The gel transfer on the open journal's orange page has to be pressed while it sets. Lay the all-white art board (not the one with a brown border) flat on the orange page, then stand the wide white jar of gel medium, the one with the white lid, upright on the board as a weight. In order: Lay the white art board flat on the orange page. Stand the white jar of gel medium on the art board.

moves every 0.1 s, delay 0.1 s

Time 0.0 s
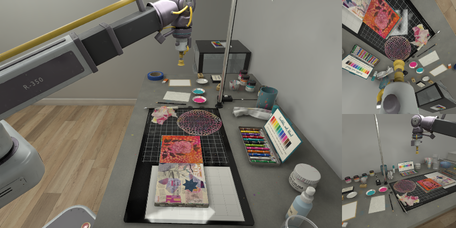C533 R509562425500600500421500561040e489522413

hold
R500503505
R500507512
R500515524
R499523536
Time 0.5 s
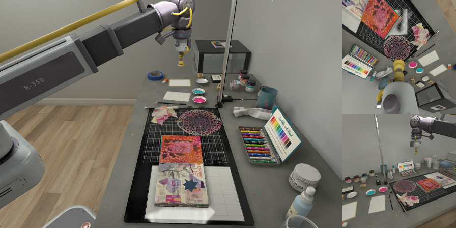C533 R509564427500600500421500561040e489523414

R499529545
R499532550
R500534551
R499534550
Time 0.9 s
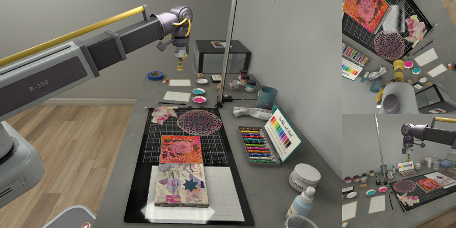C533 R509575444500600500421500561040e489531428

R499535549
R499535549
R499536549
R499537548
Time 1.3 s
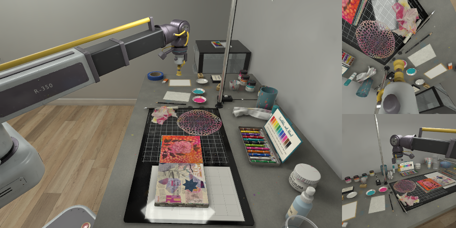C533 R509589463500600500421500561040e490542445

R500537547
R500538547
R500539546
R499541545
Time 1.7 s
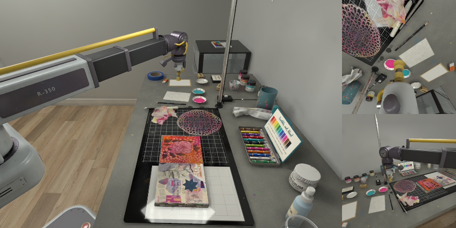C533 R509603481500600500421500561040e491554462

R499542543
R499543541
R499539535
R499534527
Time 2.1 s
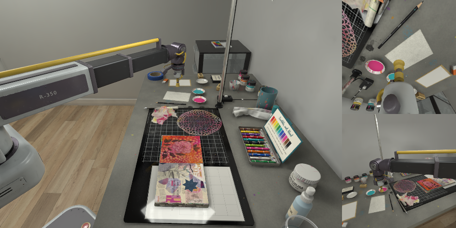C533 R509619497500600500421500561040e492568477

R500525517
R500515510
R500507504
R500503501
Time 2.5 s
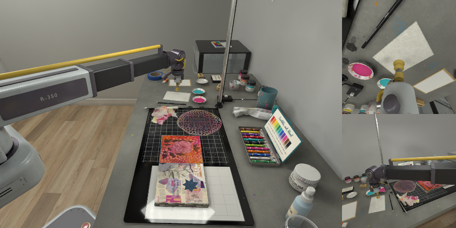C533 R509628504500600500421500561040e493577485

hold
hold
R500501501500500500460
R500508504
R500517507
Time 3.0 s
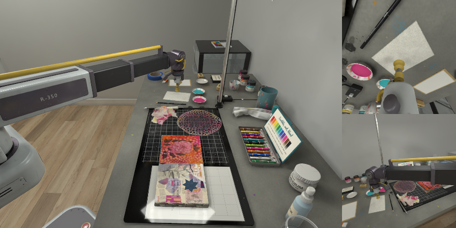C533 R509628504500600500421500561040e493578485

R500523507
R500524505
R500521502
R500515501
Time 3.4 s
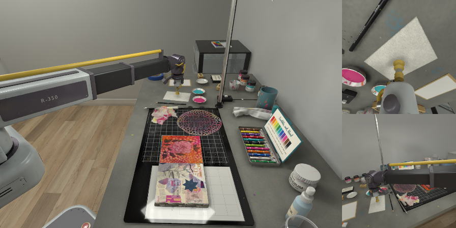C533 R509636506500600500421500561000e493585487

R500508500
hold
hold
R500497500
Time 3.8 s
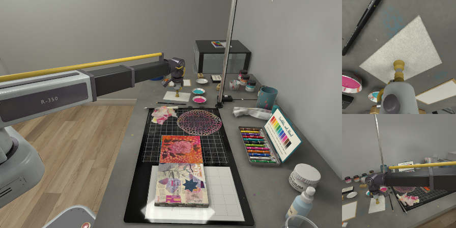C533 R509639506500600500421500561000e493588488

R500490499
R500480493
R500474486
R501477482
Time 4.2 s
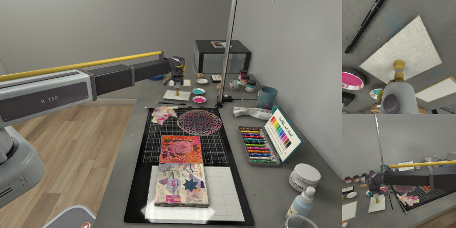C533 R509636506500600500421500561000e493585487

R500484482
R500493489
R500497495
hold
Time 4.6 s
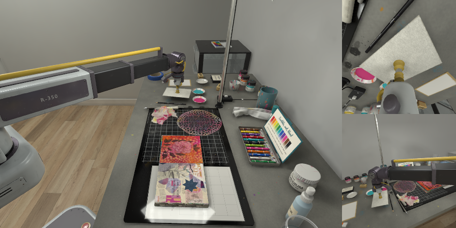C533 R509629499500600500421500561000e492579481

hold
R500497491500499500500
R500493480
R501489464500498500500
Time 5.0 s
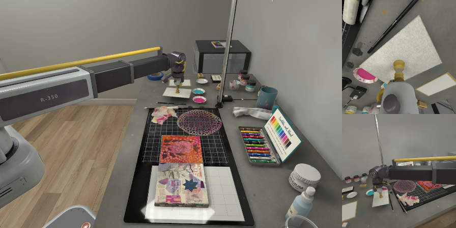C533 R509629498500600500420500560000e492579480

R501488452500497500500
R500490443500497500500
R500491438500497500500
R500493437500497500500
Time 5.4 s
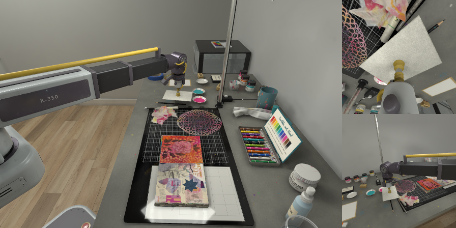C533 R509624479500600500418500558000e491575465

R501494437499497500500
R501496437499497500500
R501497437500497500500
R501498437500497500500
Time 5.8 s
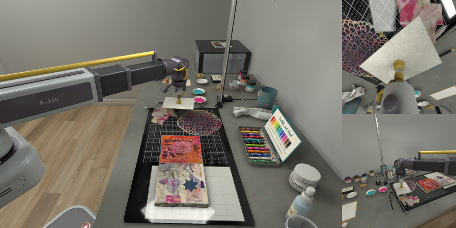C533 R509622455500600500416500554000e490573442

R501498437500497500500
R501499437499497500500
R501500437499497500500
R501502437499497500500
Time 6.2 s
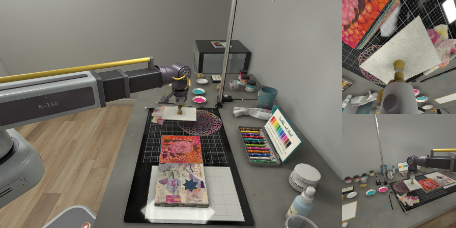C533 R509622431500600500414500551000e488572421

R501504437500497500500
R500507438500497500500
R500510439500497499500
R500516444
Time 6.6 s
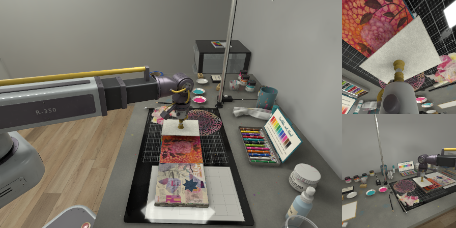C533 R509624407500600500412499548000e487573400

R501520454499499500500
R501522471499499500500
R500520486
R500515496
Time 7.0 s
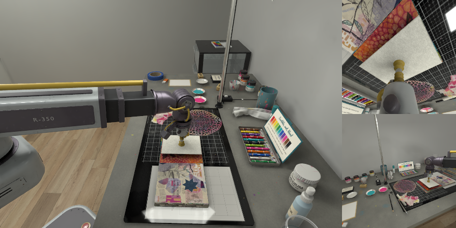C533 R509631392500600500411500546000e486579385

R500511499
R500506500
hold
R500502501
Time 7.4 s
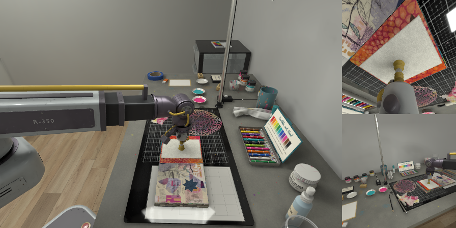C533 R509634391500600500411500546000e486582384

hold
hold
R500502501500500500530
hold
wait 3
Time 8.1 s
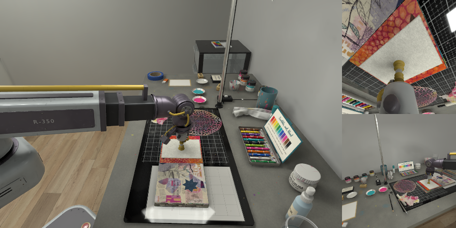C533 R509635391500600500411500546040e486583384

R500500500
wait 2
R501492500500501500500
R504482498500502500500
R517472493500503500500
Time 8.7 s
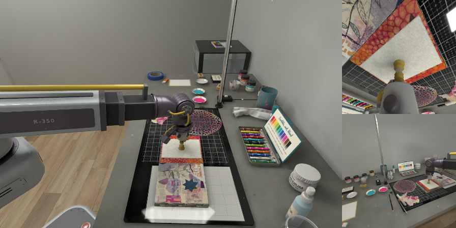C533 R510633391500600500411500546040e486582384

R531468487500503500500
R545469482500504500500
R551473480500504500500
R555478478500504500500
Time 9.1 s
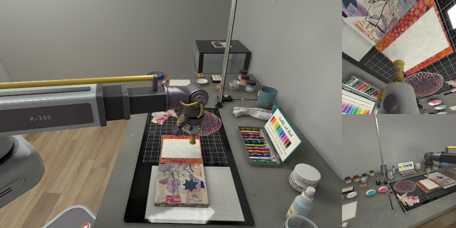C533 R522622386500600500414500550040e495573381

R556482478500504500500
R556484477500504500500
R556486478500504500500
R557487478500503500500
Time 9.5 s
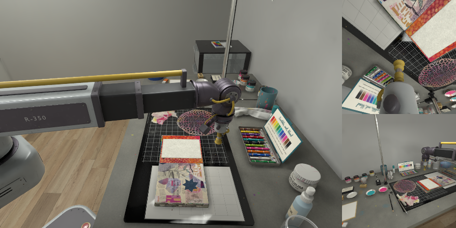C533 R543615378500600500416500555040e516567374

R558489477500503500500
R558491477500504500500
R557493477500504500500
R558495477500504500500
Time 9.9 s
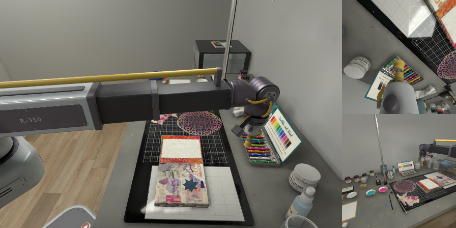C533 R564611369500600500419500559040e537563367

R558498476500504500500
R557501477
R555504478499502499500
R548507481
